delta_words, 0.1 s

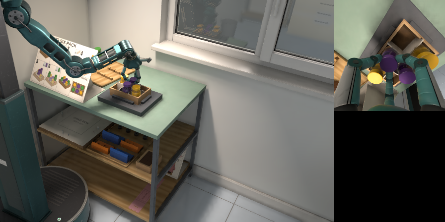R -131 876 1589, 3 100 9, -36 10 -93, 37, tips 0 -27 152, 22 13 152, -23 14 152. Base. Camera 1795, 4 56 83, 100 -6 0

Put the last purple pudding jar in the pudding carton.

R right 0 tipaway 0 close 12t500499500i501500500m499500500 B500500500
